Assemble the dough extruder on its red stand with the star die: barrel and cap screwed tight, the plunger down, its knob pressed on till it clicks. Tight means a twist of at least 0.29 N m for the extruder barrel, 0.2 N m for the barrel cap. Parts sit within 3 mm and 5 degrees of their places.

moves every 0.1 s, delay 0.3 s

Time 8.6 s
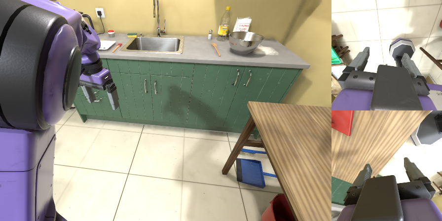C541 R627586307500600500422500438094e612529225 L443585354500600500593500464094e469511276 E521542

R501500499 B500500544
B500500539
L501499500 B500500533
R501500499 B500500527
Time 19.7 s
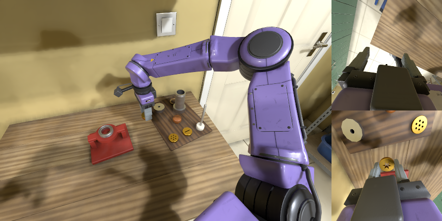C544 R476613359500600500547500412041e550534328 L364584253500600500582500557094e443510231 E465544

R440490467499481501500
R454494474500485501500
R467497482500490501500
R481498490500494501500
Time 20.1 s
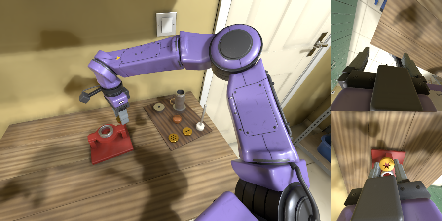C544 R456606348501600501564500423041e532532325 L364584253500600500582500557094e443510231 E465544

hold
hold
hold
hold
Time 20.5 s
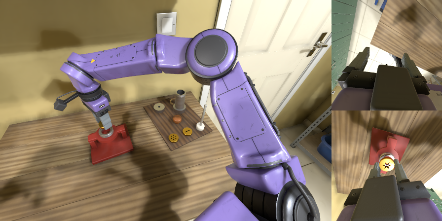C544 R442604340500600500575500434041e522533322 L364584253500600500582500557094e443510231 E465544

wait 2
R501504499
R501508497
R501511497
R501512498
R501512499
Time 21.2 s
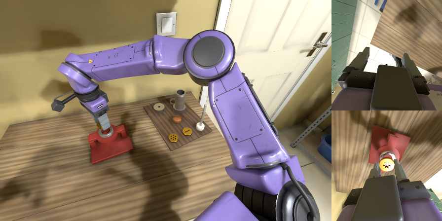C544 R441605340500600500576500436041e521534322 L364584253500600500582500557094e443510231 E465544

R501512499
R500512499
R500510500
R500507500
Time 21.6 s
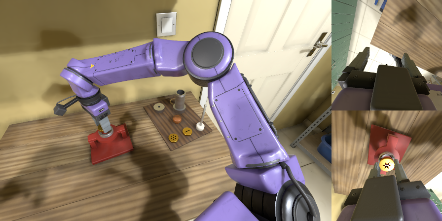C544 R441608339500600500576500436041e521535323 L364584253500600500582500557094e443510231 E465544

hold
hold
hold
R500501500500500500525
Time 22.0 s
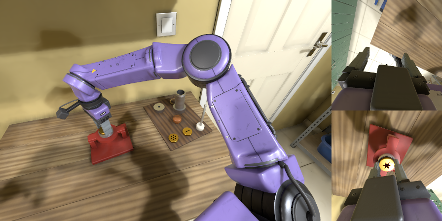C544 R441612339500600500576500436041e521536323 L364584253500600500582500557094e443510230 E465544

hold
hold
hold
hold
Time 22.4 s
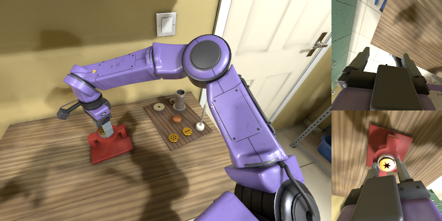C544 R441612339500600500576500436065e521536324 L364584253500600500582500557094e443510231 E465544

hold
R501486500
R504472502
R514465509500499500500
R528467518500498500500
R546477530500496500500
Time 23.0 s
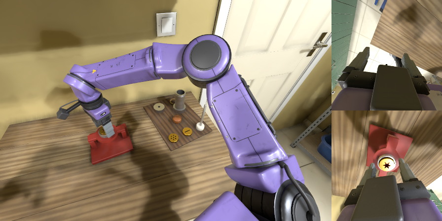C544 R441612339500600500577500436066e521536323 L364584253500600500582500557094e443510231 E465544

R560487541500496500500e550491507
R569494547500495499500
R573497549500495499500
R575497549500494499500
